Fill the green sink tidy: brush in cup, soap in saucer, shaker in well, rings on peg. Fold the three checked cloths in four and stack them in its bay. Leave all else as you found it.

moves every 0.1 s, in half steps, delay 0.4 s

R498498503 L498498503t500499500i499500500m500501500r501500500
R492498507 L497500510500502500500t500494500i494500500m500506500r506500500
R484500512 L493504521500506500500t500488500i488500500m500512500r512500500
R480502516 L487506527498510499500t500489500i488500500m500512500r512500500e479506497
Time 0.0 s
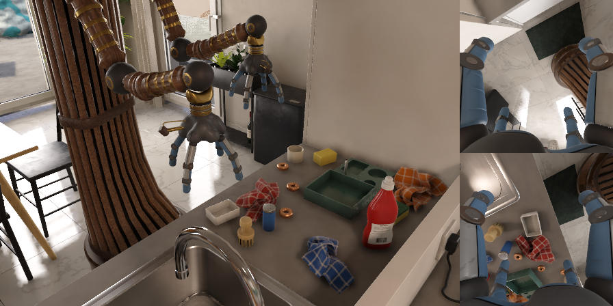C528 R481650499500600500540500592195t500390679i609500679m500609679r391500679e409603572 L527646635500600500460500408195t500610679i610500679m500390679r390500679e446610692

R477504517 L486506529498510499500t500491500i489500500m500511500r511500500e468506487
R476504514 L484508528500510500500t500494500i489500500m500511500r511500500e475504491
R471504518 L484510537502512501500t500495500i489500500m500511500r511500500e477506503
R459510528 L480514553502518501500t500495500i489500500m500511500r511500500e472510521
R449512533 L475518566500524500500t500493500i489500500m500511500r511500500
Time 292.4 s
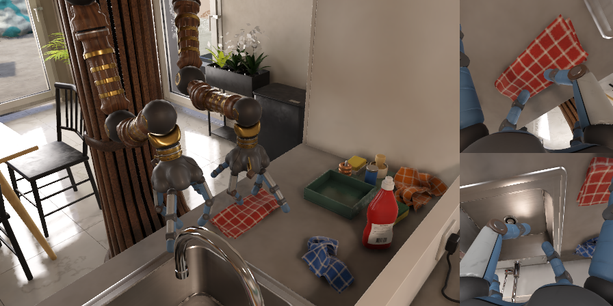C528 R474661450520596483597478488039t500470679i646500657m500529679r354500658e411635544 L513678503500600500432500426048t500534679i646500657m500467679r354500657e465614595

L500528504498504499500
L499528506
L497518505
L498508503
L498506503
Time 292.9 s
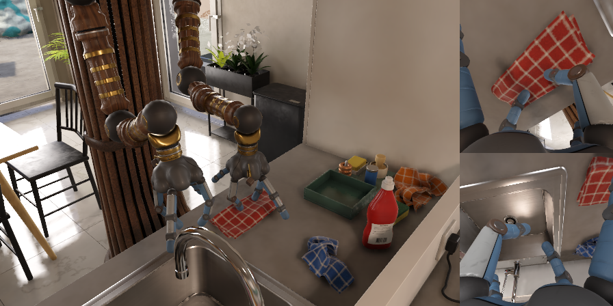C528 R474661450520597483597478488039t500470679i646500657m500529679r354500658e411635544 L513684503500600501431500428048t500534679i646500657m500467679r354500657e466615596

L501506503
L501504503
L499504502
L498502503
hold
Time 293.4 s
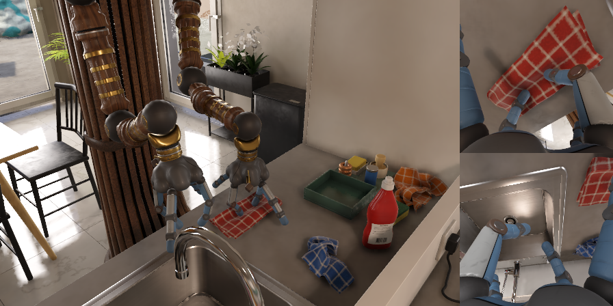C528 R474661450520597483597478488039t500470679i646500657m500529679r354500658e411635544 L513689503500600500430500428048t500534679i646500657m500467679r354500657e466616597

hold
hold
Lt500495500m500506500
Lt500489500m500511500
Lt500488500m500512500
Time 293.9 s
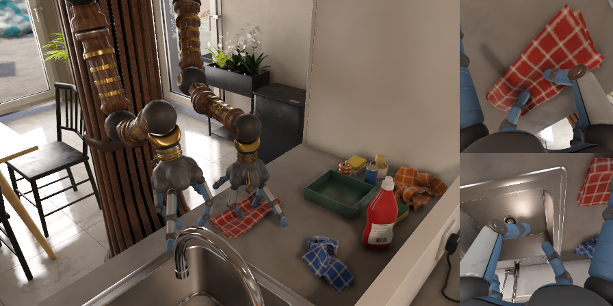C528 R474661450520597483597478488039t500470679i646500657m500529679r354500658e411635544 L513690503500600500430500428047t500533679i646500657m500467679r354500657e466616597

Lt500488500m500512500
Lt500493496i497500502m500512494r503500502
Lt500485492i494500506m500522488r508500506
Lt500482489i492500506m500527483r508500506
Li492500506r508500506
Li490500508r508500506
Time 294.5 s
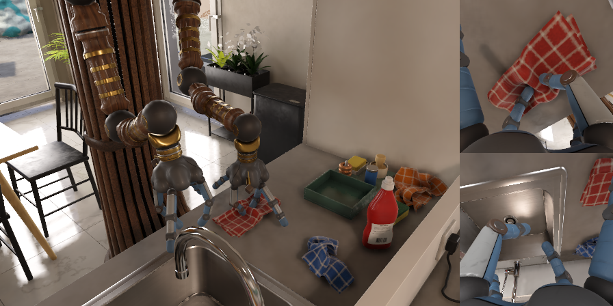C528 R474661450520597483597478488039t500470679i646500657m500529679r354500658e411635544 L513690503500600500430500428020t500519679i646500657m500480679r354500658e466616597

Li495500504r508500505
Lt500489493i498500501m500516489r508500505
Lt500489494i498500501m500515490r508500505
Lm500514491r507500504
Lt500489493i496500503m500516489r507500504
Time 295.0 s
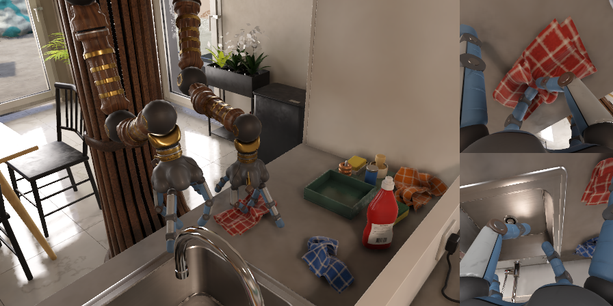C528 R474661450520597483597478488039t500470679i646500657m500529679r354500658e411635544 L513691503500600500430500428000t500512675i631500670m500492673r366500666e466616597

Lt500488492i495500503m500517488r507500504
Li497500502
Li501500499r505500503
Li500500499r505500502
Li499500500
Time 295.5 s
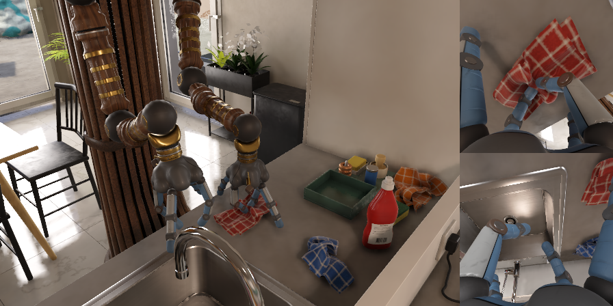C528 R474661450520597483597478488039t500470679i646500657m500529679r354500658e411635544 L513691503500600500430500428000t500511675i627500672m500492673r378500673e466616597

Li496500502
L500492504i494500503
L500478504
L499470502500502500500i496500502
L499468502i496500501
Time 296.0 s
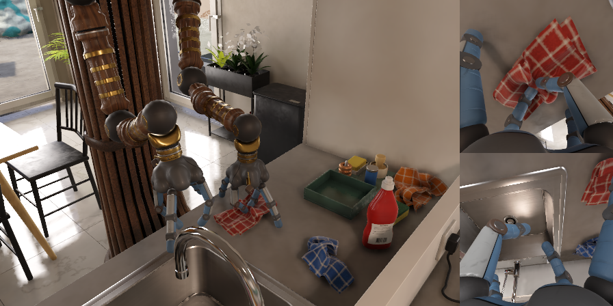C528 R474661450520597483597478488039t500470679i646500657m500529679r354500658e411635544 L513691503500600500430500428000t500511675i625500673m500492673r385500677e466616597

L498466503i497500501e494490490
L498468503i497500501e492490489
L500468504
L500468504
L499474502
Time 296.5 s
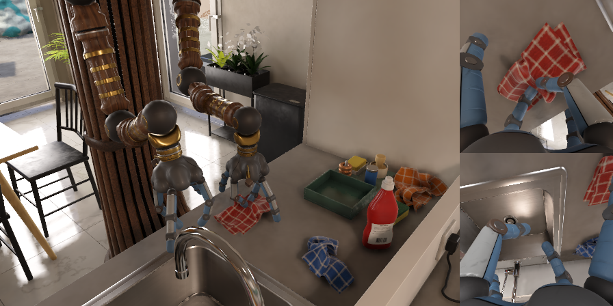C528 R474661450520597483597478488039t500470679i646500657m500529679r354500658e411635544 L513683503500600500430500429000t500511675i617500676m500492673r385500677e465615597

L499488502
hold
hold
hold
hold
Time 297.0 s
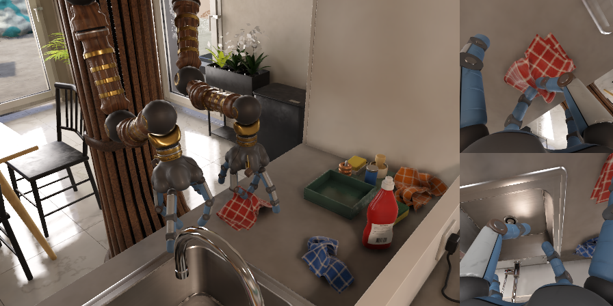C528 R474661450520597483597478488039t500470679i646500657m500529679r354500658e411635544 L513677503500600500430500429000t500511675i616500677m500492673r385500677e464615596

L500482504
L501468503
L499464502
L498466503
L499466502
L503466504
L513468505497500498500
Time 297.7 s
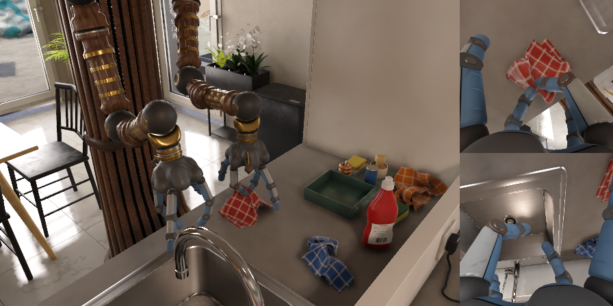C528 R474661450520597483597478488039t500470679i646500657m500529679r354500658e411635544 L513673503500600500430500429000t500511675i616500677m500492673r385500677e464614595

L525472509496500495500
L530474512494500494500
L531474510494500494500
L530474508495500493500
L530474508495498493500
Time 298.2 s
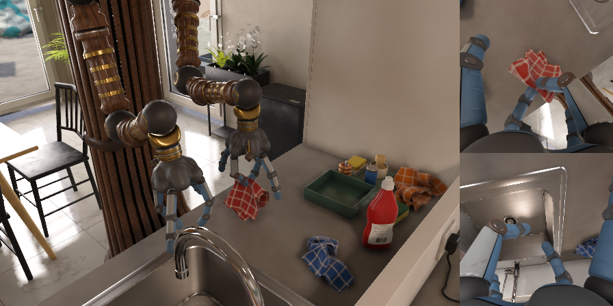C528 R474661450520597483597478488039t500470679i646500657m500529679r354500658e411635544 L515664503501600498430500429000t500511675i616500677m500492673r385500677e464614595

R499498502 L531476510494498494500
L529476509494500494500
L517484507
L504494505499500497500
hold
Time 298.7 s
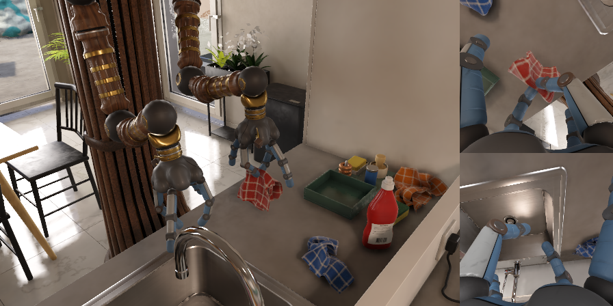C528 R474661450520597483597478488039t500470679i646500657m500529679r354500658e411635544 L523657505507600493430500429000t500511675i616500677m500492673r385500677e465615596

hold
hold
hold
hold
hold
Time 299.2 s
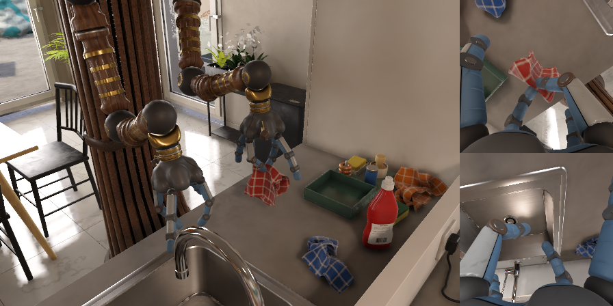C528 R474661450520597483597478488039t500470679i646500657m500529679r354500658e411635544 L527654506510599491430500429000t500511675i616500677m500492673r385500677e466615597

hold
hold
hold
hold
hold
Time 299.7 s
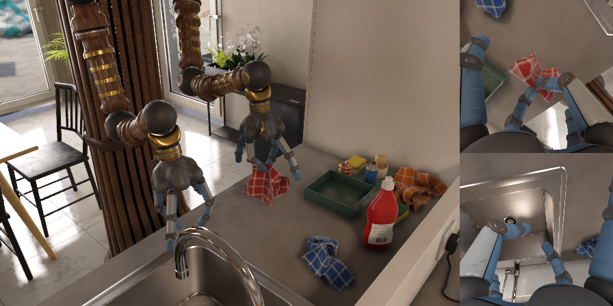C528 R474661450520597483597478488039t500470679i646500657m500529679r354500658e411635544 L527654506510599491430500429000t500511675i616500677m500492673r385500677e466615597

hold
hold
hold
hold
hold
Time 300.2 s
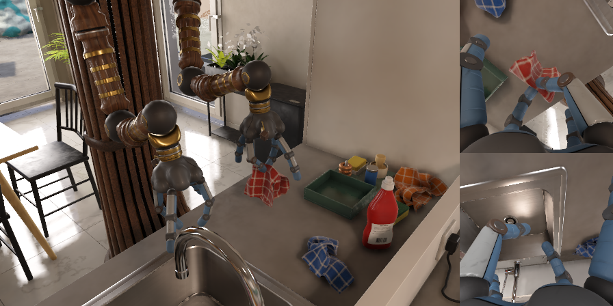C528 R474661450520597483597478488039t500470679i646500657m500529679r354500658e411635544 L527654506510599491430500429000t500511675i616500677m500492673r385500677e466615597

hold
hold
hold
hold
hold
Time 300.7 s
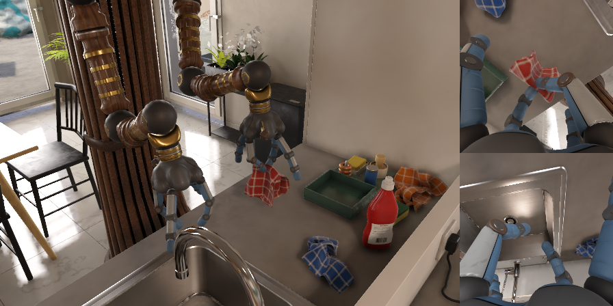C528 R474661450520597483597478488039t500470679i646500657m500529679r354500658e411635544 L527654506510599491430500429000t500511675i616500677m500492673r385500677e466615597

hold
hold
hold
hold
hold
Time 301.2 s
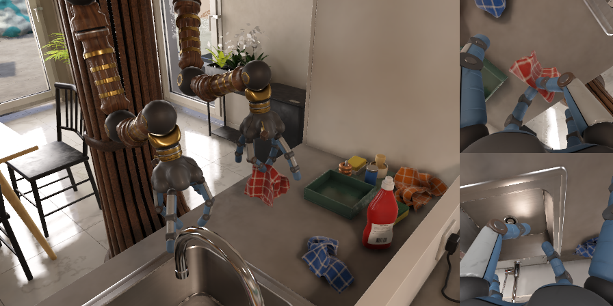C528 R474661450520597483597478488039t500470679i646500657m500529679r354500658e411635544 L527654506510599491430500429000t500511675i616500677m500492673r385500677e466615597

hold
L512502486496500503500
L526508469492500507500
L535508462491498509500
R501498503500498500500 L533508461492498507500
L532508463490500506500
L532508463489500508500
L534506464489500508500
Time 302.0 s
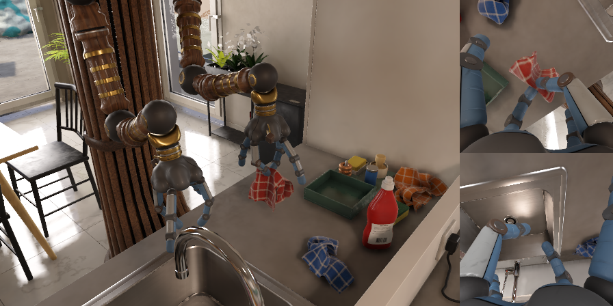C528 R474661450520597483597478488039t500470679i646500657m500529679r354500658e411635544 L532656500506599487430495428000t500511675i616500677m500492673r385500677e470611592

L532506463490498506500
L532508463490498506500
L532508467489500508500
L533510491489500508500
L534514517489500508500
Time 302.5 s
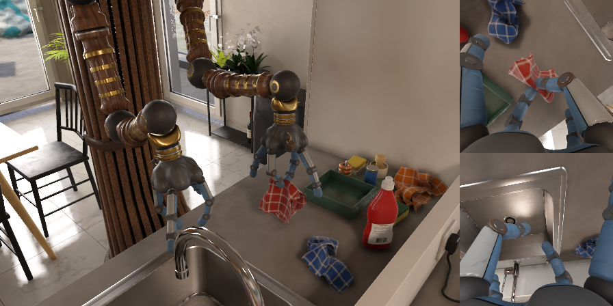C528 R474661450520597483597478489039t500470679i646500657m500529679r354500658e411635544 L540659489500598481431486429000t500511675i616500677m500492673r385500677e476605586

L535516528490500506500
L533516527490500506500
L533516527489498508500
L533516527491498509500
L531516526492500507500
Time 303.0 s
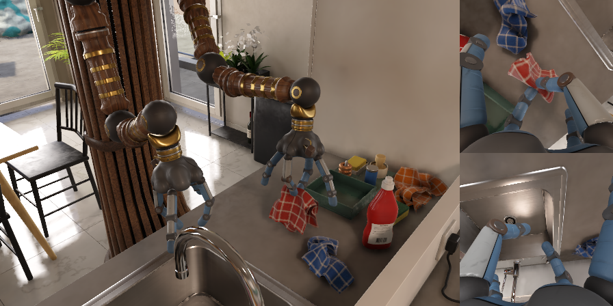C528 R474661449520597483597478489039t500470679i646500657m500529679r354500658e411635544 L549663485493596473433475430000t500511675i616500677m500492673r385500677e485599584

L533516527492500507500
L531512526494500506500
L531506526
L531504526498502503500
L530504528
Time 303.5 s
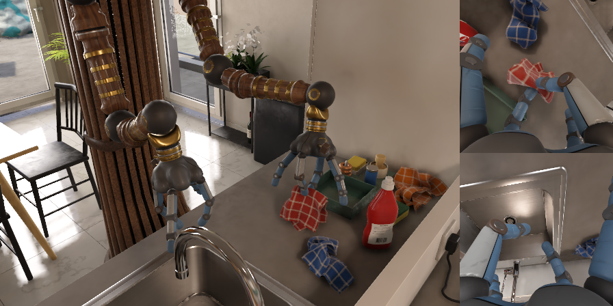C528 R474661450520597483597478489039t500470679i646500657m500529679r354500658e411635544 L558668492486593465436465432000t500511675i616500677m500492673r385500677e490602588

L528504527499500502500
L528506527498500503500
L529506526
L531506526501500503500
L531506526501500503500
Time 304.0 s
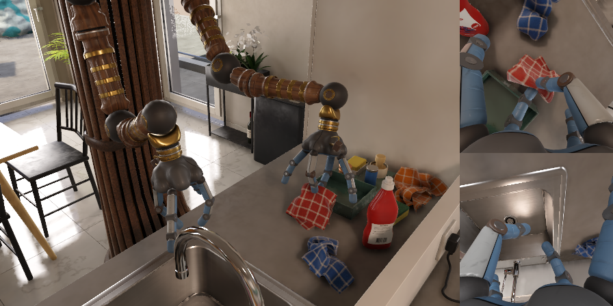C528 R474661450520597483597478489039t500470679i646500657m500529679r354500658e411635544 L567670499482591463437460434000t500511675i616500677m500492673r385500677e498602591

L531504526499500502500
L525502525
L522502526503500499500
L520502525
L521502523503502499500
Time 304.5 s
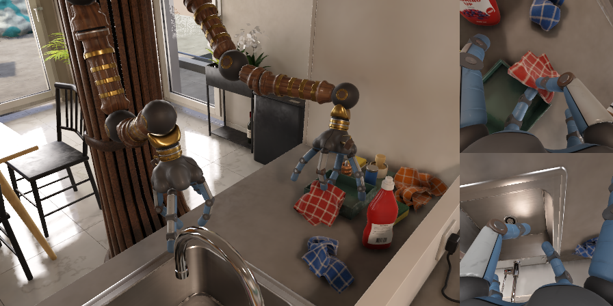C528 R474661450520597483597478489039t500470679i646500657m500529679r354500658e411635544 L576673505479590462438458434000t500511675i616500677m500492673r385500677e505600593

L520502525
L522502526501500498500
L522504526504500497500
L520502525
L520502525503500499500
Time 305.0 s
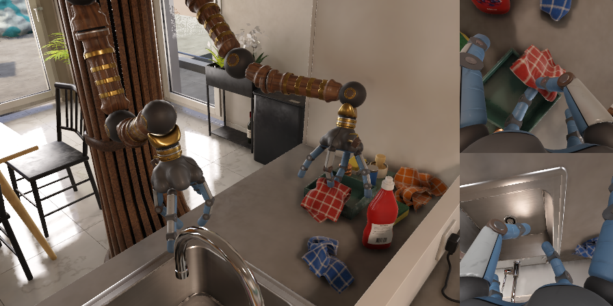C528 R474661450520597483597478489039t500470679i646500657m500529679r354500658e411635544 L582674512480591464437460434000t500511675i616500677m500492673r385500677e510599595

L520502522
L510500515501500498500
L502498508
hold
hold
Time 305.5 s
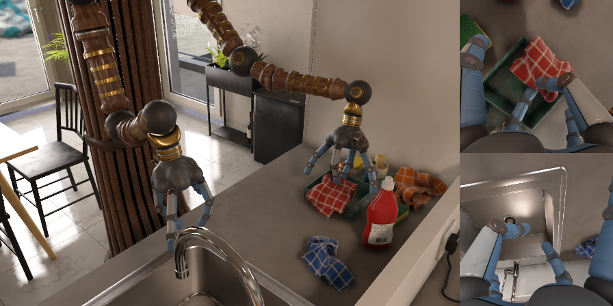C528 R474661450520597483597478489039t500470679i646500657m500529679r354500658e411635544 L588675517480592466436462433000t500511675i616500677m500492673r385500677e513598596

hold
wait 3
L506502510501502498500
L513504518502506497500
L515502522502506497500
L514502524502506497500
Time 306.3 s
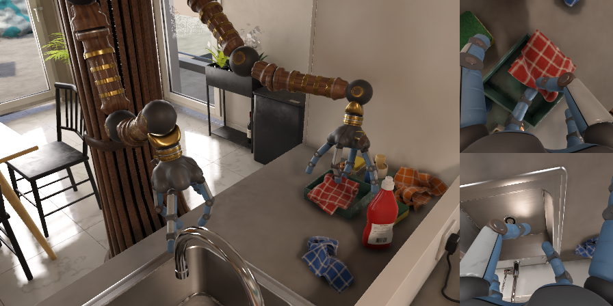C528 R474661450520597483597478489039t500470679i646500657m500529679r354500658e411635544 L589675518481592467436463433000t500511675i616500677m500492673r385500677e514598597

L514502524505506496500
L513504521505506496500
L512504516505504496500
L509506512506500494500
L509506512506500494500
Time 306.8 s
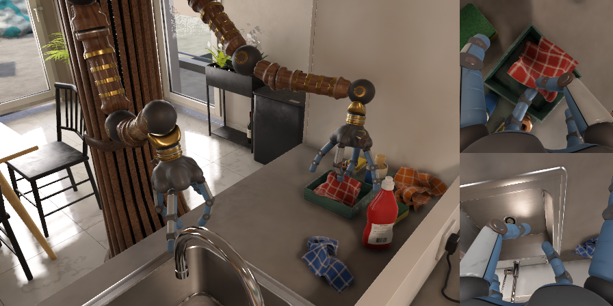C528 R474661450520597483597478489039t500470679i646500657m500529679r354500658e411635544 L593677523482594470431467436000t500511675i616500677m500492673r385500677e517597598

L508506514506500494500
hold
L500500504501500498500
hold
hold
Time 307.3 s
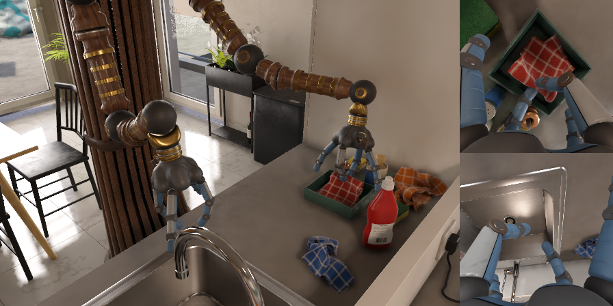C528 R474661450520597483597478489039t500470679i646500657m500529679r354500658e411635544 L596679526486596475429473435000t500511675i616500677m500492673r385500677e518597599

L498496503m500517489r499500500
L499496502t500493496i508500496m500510494r492500497
L499496502t500503501i520500489m500497501r480500490
L499496502t500510503i519500489m500488505r477500486
L499496502t500511504i520500487m500486506r482500488
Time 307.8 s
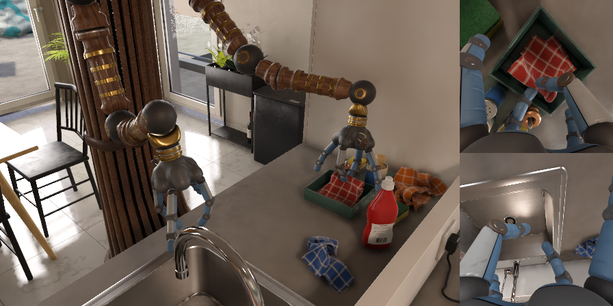C528 R474661450520597483597478489039t500470679i646500657m500529679r354500658e411635544 L597679527487596476428475435000t500511675i616500677m500492673r385500677e518597599

L497496501i514500489r488500491
L497496501t500502501i510500492m500495502r492500493
L499494502t500502500m500496500
L501486503t500503500i504500496r496500497
L500480504501500498500i502500498r495500496
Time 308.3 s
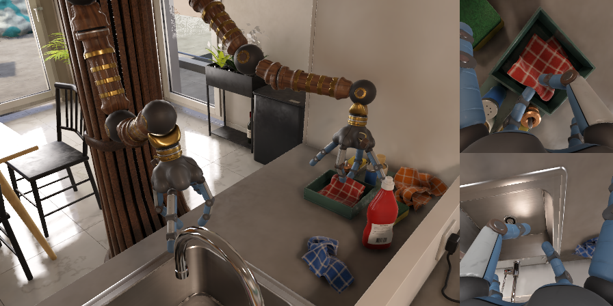C528 R474661450520597483597478489039t500470679i646500657m500529679r354500658e411635544 L597678526487596476428475435021t500521678i640500663m500481678r360500663e518597599

L500478504r497500497
L498476503502500497500t500503500i503500497m500497500
L493464501504498493500m500496500
L486454497504498489500m500497500r497500497e465512485
L481450494503500486500
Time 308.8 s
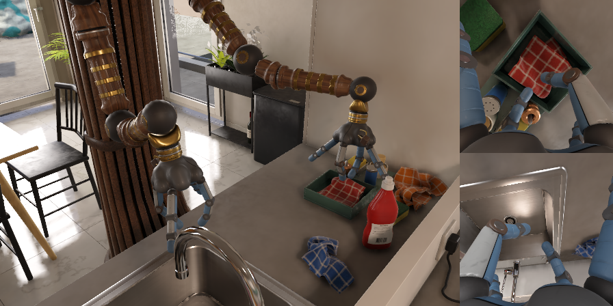C528 R474661450520597483597478489039t500470679i646500657m500529679r354500658e411635544 L597675526488597477428475435030t500525679i644500659m500476679r353500657e517597598

L481452494503498486500
L489472499503498490500
hold
hold
L499498502
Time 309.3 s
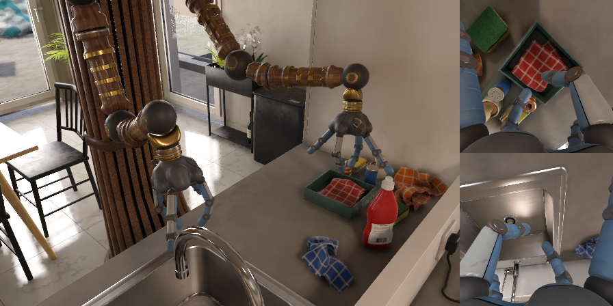C528 R474661450520597483597478489039t500470679i646500657m500529679r354500658e411635544 L594663524499598479427486433036t500527679i644500660m500472679r356500660e506602596

hold
hold
L498498503
L498498503
hold
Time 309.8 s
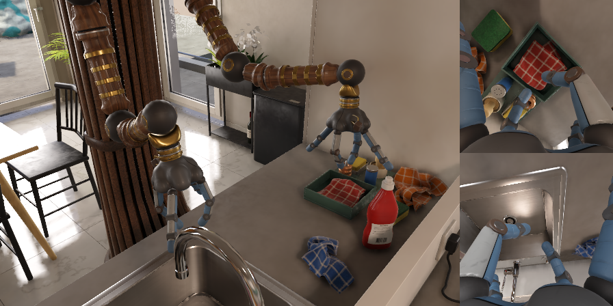C528 R474661450520597483597478489039t500470679i646500657m500529679r354500658e411635544 L594662524501598480427487433036t500527679i644500660m500472679r356500660e506603596

L498498503
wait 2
R521494500503514499500t500505500m500494500 L488486505500500496500t500504500m500496500
R541488496505528498500 L476472507502500492500
R548484492505532498500t500505500 L469470506500500491500
R547486494506530497500t500504499i499500501m500494498r501500501 L471470507500500491500
R549486495506530497500t500508496i494500505m500488494r506500505 L472472509502500492500
R547486494506532497500t500501500i501500500m499500500r499500500 L471470507502500492500
